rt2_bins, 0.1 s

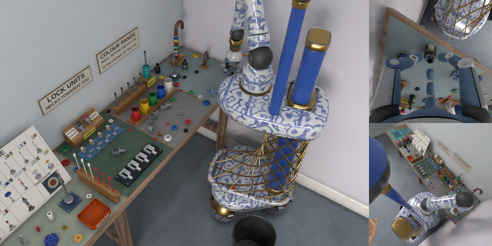R 228 -250 75, 0 0 -100, 25 97 0, 36, tips 0 -26 147, 22 13 147, -23 13 147. Base. Camera -87 1408 1376, 24 -65 -72, -94 -34 0

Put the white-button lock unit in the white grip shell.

0 128 128 123 128 128 129 190 128 128 128 128 128 128 128 128 128 128 128 128
